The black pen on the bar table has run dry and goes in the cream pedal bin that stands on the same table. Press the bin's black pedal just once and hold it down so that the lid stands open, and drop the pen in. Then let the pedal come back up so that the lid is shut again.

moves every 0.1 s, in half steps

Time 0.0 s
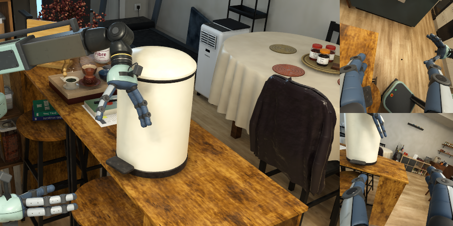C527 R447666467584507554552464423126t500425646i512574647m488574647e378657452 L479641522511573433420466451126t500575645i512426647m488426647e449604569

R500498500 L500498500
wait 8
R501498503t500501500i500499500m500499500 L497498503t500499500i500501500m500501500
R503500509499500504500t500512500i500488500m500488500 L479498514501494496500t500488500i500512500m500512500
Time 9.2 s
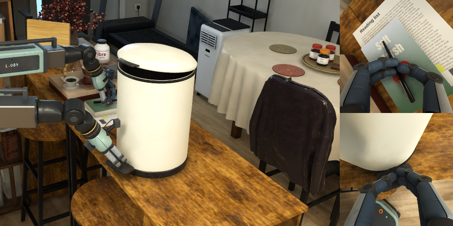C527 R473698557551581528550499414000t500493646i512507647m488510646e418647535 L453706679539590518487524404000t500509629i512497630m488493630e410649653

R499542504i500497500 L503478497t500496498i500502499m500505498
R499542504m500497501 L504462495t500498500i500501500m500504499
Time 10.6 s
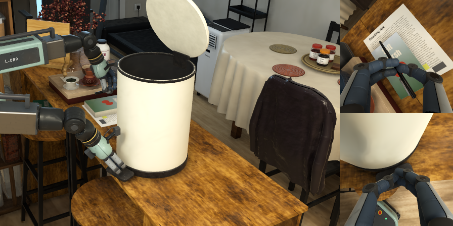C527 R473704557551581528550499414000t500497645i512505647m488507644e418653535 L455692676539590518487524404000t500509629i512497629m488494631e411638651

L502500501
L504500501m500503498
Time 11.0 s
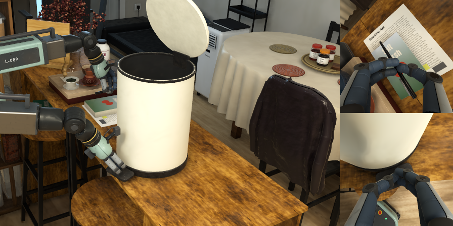C527 R473704557551581528550499414000t500497645i512505647m488507644e418653535 L455692676539590518487524404000t500509629i512497630m488494631e411638651

Li500501499
hold
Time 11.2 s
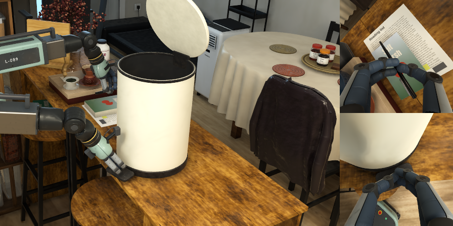C527 R473704557551581528550499414000t500497645i512505647m488508644e418653535 L455692676539590518487524404000t500509630i512497630m488494631e411638651

hold
L511480485
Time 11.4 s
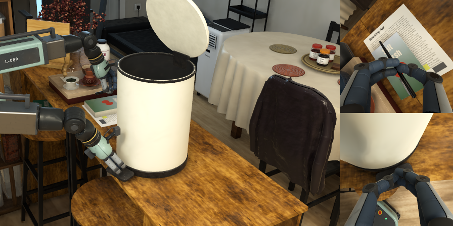C527 R473704557551581528550499414000t500497645i512505647m488508644e418653535 L455692676539590518487524404000t500509629i512498629m488494631e411638651

L523458468499498497500
L540430443499496496500
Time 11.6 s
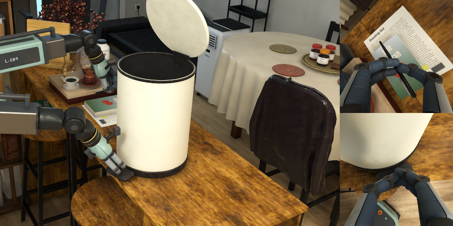C527 R473704557551581528550499414000t500497645i512505647m488508644e418653535 L456690674539590518487524404000t500509630i512498629m488494631e412636650

L554412425497492495500
L564402414496488494500
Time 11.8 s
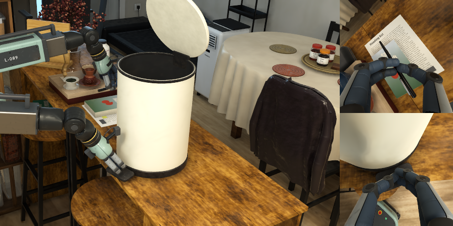C527 R473704557551581528550499414000t500497645i512505647m488508644e418653535 L459684669540590518489524404000t500509630i512498629m488494631e414632646

L570398409496484494500
L570394407495482496500
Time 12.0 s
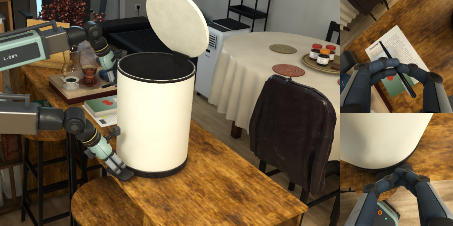C527 R473704557551581528550499414000t500497645i512505647m488508644e418653535 L464676663541589518493523403000t500509629i512498629m488494631e418626641

L567392406495482496500
L556386407494484498500
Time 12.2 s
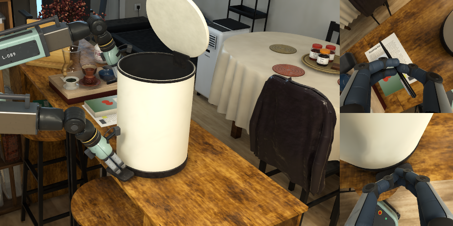C527 R473704557551581528550499414000t500497645i512505647m488508644e418653535 L469668656541589519498522402000t500509629i512498629m488494631e422620635

L541380408495484496500
L521374410495488496500
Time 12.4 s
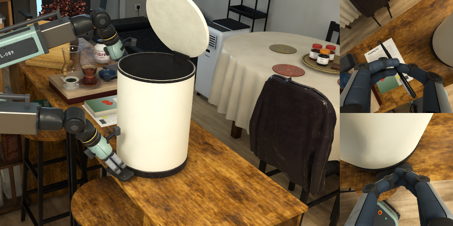C527 R473704557551581528550499414000t500497645i512505647m488508644e418653535 L473660649540589520502521402000t500509630i512498629m488494631e426613629

L505372413496492494500
L489370417497498495500
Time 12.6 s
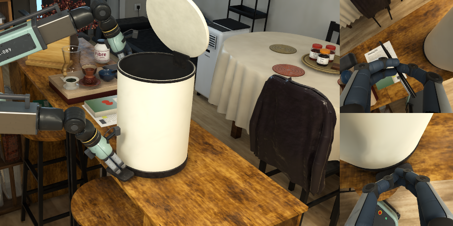C527 R473704557551581528550499414000t500497645i512505647m488508644e418653535 L474650642541589520505520402000t500509629i512498629m488494631e427605624

L483372417497504495500m500504497
L481376412498514493500m500505497
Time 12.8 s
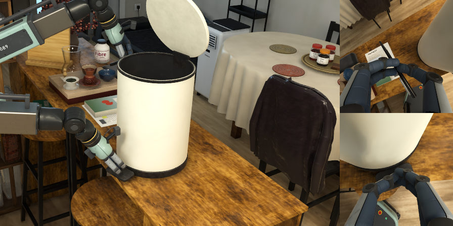C527 R473704557551581528550499414000t500497645i512505647m488508644e418653535 L473640636542589519505519402000t500509629i512498629m488494631e425597619

L485382405501522492500t500497499i500501500m500505496
L496394398501532490500i500502499m500506496
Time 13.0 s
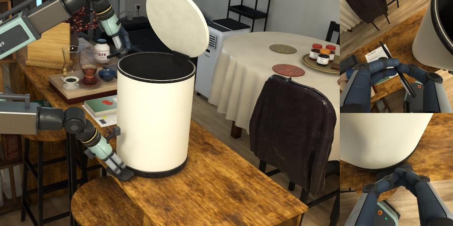C527 R473704557551581528550499414000t500497645i512505647m488508644e418653535 L471631629545588517501519402000t500509629i512498629m488494631e423590615

L511408390501540490500t500496498
L528426387501546490500
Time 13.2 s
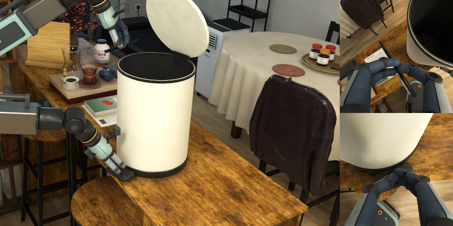C527 R473704557551581528550499414000t500497645i512505647m488508644e418653535 L471623621549586513493519402000t500509629i512498629m488494631e421585610

L544442386501550490500t500497499
L561460383499550489500t500498500i500500501m500505497
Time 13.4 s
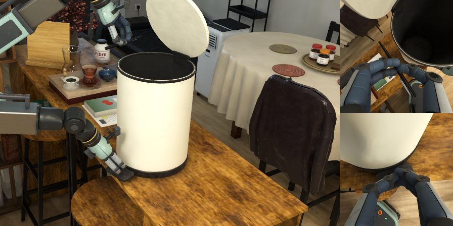C527 R473704557551581528550499414000t500497645i512505647m488508644e418653535 L473618612552585508481520404000t500509629i512498629m488494631e422581606

L577474382499548491500t500499500m500504497
L592490385496538494500
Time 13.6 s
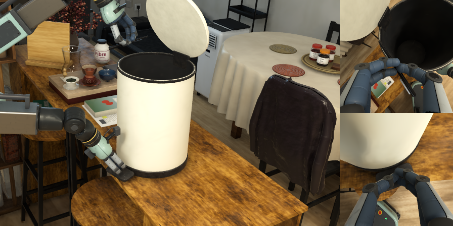C527 R473704557551581528550499414000t500497645i512505647m488508644e418653535 L478616603555584501469521407000t500509630i512498630m488494631e425579602

L602504393494524498500
L598516412491504503500
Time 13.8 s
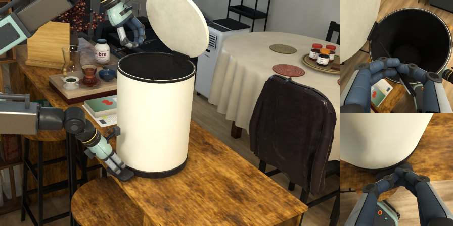C527 R473704557551581528550499414000t500497645i512505647m488508644e418653535 L486615595555583495462520410000t500509630i512498630m488494631e431578598

L587524434490488505500
L566522460491480508500t500498499i500500499m500505496
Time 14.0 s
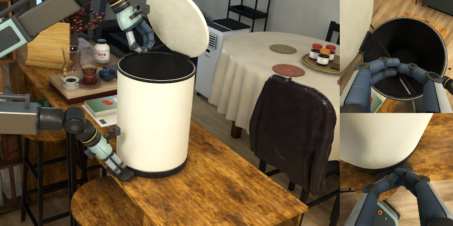C527 R473704557551581528550499414000t500497645i512505647m488507644e418653535 L493617589554584494462517409000t500509630i512498630m488494631e439579593

L545518477494480506500t500499499m500504497
hold
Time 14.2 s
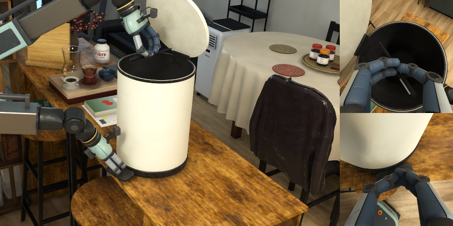C527 R473704557551581528550499414000t500497645i512505647m488507644e418653535 L496618587553585495466515407000t500509630i512498630m488494631e443579591

L514506496497492501500
hold
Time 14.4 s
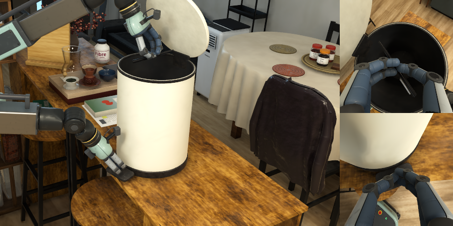C527 R473704557551581528550499414000t500497645i512505647m488507644e418653535 L498619586552585496469514406000t500509629i512498629m488494631e445580590

hold
hold
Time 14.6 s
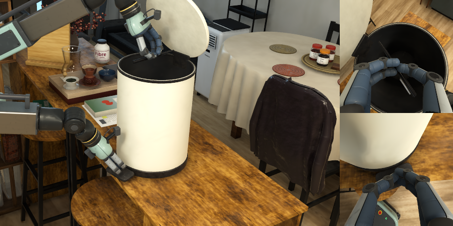C527 R473704557551581528550499414000t500497645i512505647m488507644e418653535 L498619586553585496470514405000t500509629i512498629m488494631e445580590

hold
Lt500499500m500502499
Lt500500501m500501500
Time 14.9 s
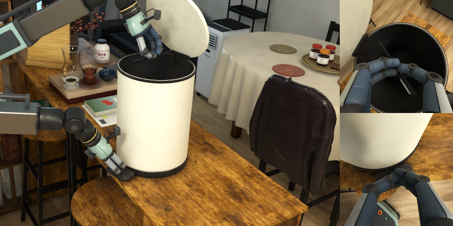C527 R473704557551581528550499414000t500497645i512505647m488507644e418653535 L498619586553585496470514405000t500509630i512498629m488494631e445580590

Lt500502500i500498500m500498500
Lt500505500i500495500m500496500
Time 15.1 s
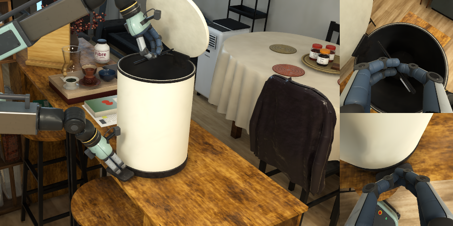C527 R473704557551581528550499414000t500497645i512505647m488507644e418653535 L498619586553585496470514405000t500510630i512497629m488493631e445580590

Lt500511499i500489500m500489499
Lt500510500i500487501m500489499
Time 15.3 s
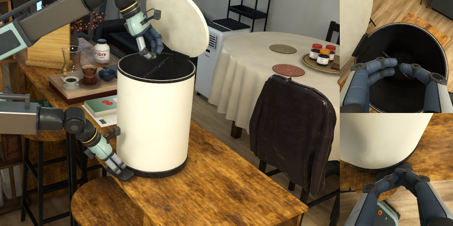C527 R473704557551581528550499414000t500497645i512505647m488507644e418653535 L498619586553585496470514405010t500517629i512491629m488488631e445580590

Lt500504500m500493500
Li500494501
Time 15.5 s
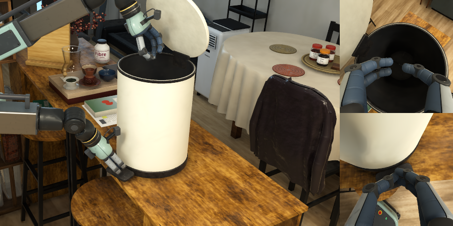C527 R473704557551581528550499414000t500497645i512505647m488507644e418653535 L498619586553585496470514405019t500520630i512485630m488483631e445580590

Lt500498500
hold
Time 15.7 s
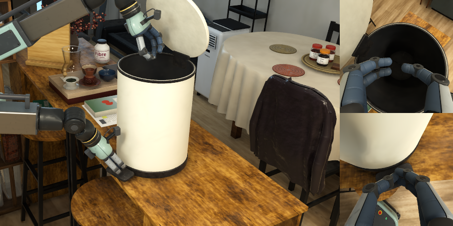C527 R473704557551581528550499414000t500497645i512505647m488507644e418653535 L498619586553585496470514405018t500519630i512484630m488483631e445580590

hold
hold
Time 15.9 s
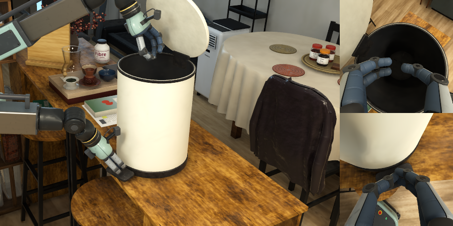C527 R473704557551581528550499414000t500497645i512505647m488507644e418653535 L498619586553585496470514405018t500518630i512483630m488483631e445580590

hold
hold
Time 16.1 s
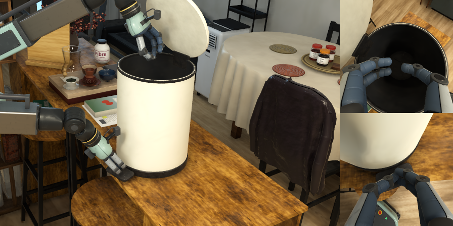C527 R473704557551581528550499414000t500497645i512505647m488507644e418653535 L498619586553585496470514405018t500518630i512483630m488483631e445580590

hold
hold
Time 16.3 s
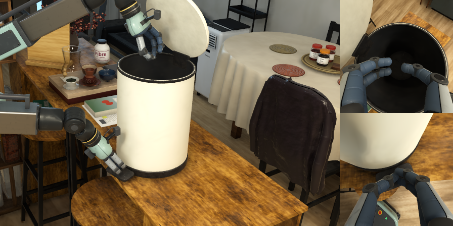C527 R473704557551581528550499414000t500497645i512505647m488507644e418653535 L498619586553585496470514405018t500518630i512483630m488483631e445580590

L486496518497494503500t500506500i500494501m500494500
L467492538494490504500t500516502i500482504m500482503
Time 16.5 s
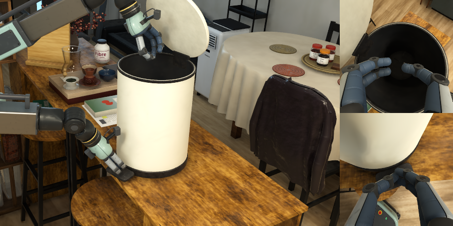C527 R473705557551581528550499414000t500497645i512505647m488507644e418653535 L497619587552585496471513405024t500521630i512480631m488480631e445580590

L439484564490482505500t500519509i500473516m500473515
L418482585491476503500t500525515i500478514
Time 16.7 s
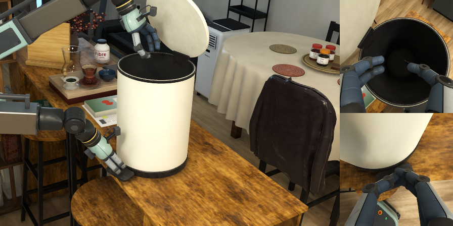C527 R473705557551581528550499414000t500497645i512505647m488507644e418653535 L493618591551586496476510404055t500534636i512462641m488462641e442579593

L403482597492470499500
L397486603494466498500i500494503m500494503
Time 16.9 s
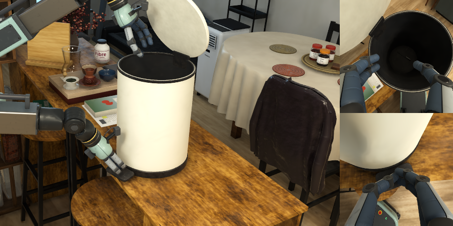C527 R473704557551581528550499414000t500497645i512505647m488507644e418653535 L485617599552586498483508402075t500547644i512455646m488455646e435578599

R497508503 L399492608496462499500
R497498503 L402496613497458503500
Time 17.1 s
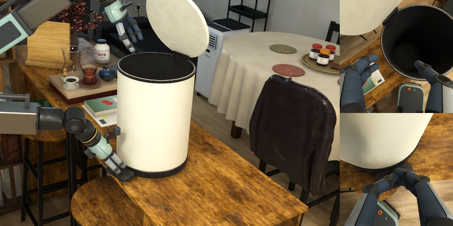C527 R473704557550582528550499414000t500497645i512505647m488508644e418652535 L478616607552585502493507400080t500549646i512453647m488452646e427578603

R497490503 L411500618496456505500i500499500
R499482502 L414502621494454504500
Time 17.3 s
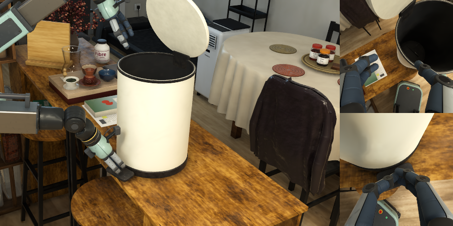C527 R473704558550582529551499414000t500497645i512505647m488508646e418652535 L471616616551586507504506400080t500549645i512452647m488452646e421578608

R499476502 L423504618492456499500
R500474500 L429504609492458498500
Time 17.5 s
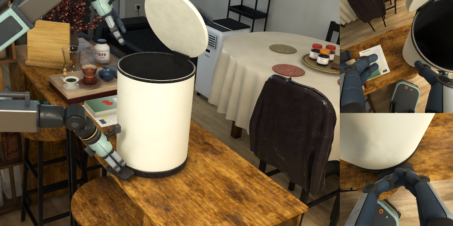C527 R473702558550582529550500414000t500496645i512505647m488508646e418651535 L465616626550586511516503401080t500549645i512452647m488452646e417579614

R501476498 L442504593493466496500
R501482498 L455502572494474498500
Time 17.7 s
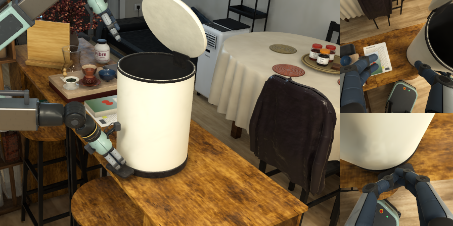C527 R473700558550582529550500414000t500496645i512505647m488508646e418649535 L461617633550586514525501403080t500549645i512452647m488452646e412580618

R501484498 L472502546498482499500
R501486498
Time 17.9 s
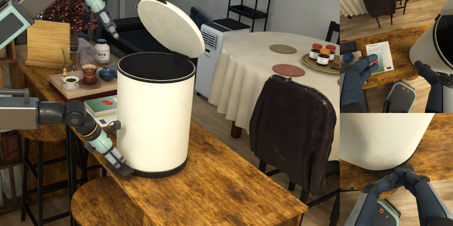C527 R473699558550582529550500414000t500496645i512505647m488508646e418648535 L459617637549586515529500404080t500549645i512452647m488452646e410580622

R501486498
R501488498 L497498501500498500500
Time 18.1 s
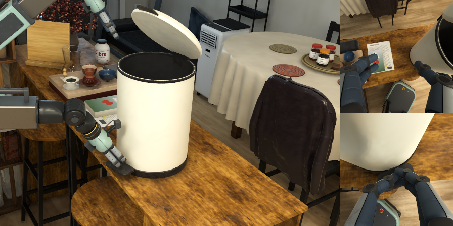C527 R473698558550582529550500414000t500496645i512505647m488508646e418647535 L458617637549586516530500405080t500549645i512452647m488452646e410580622

R500490500
R500488500 L500498500
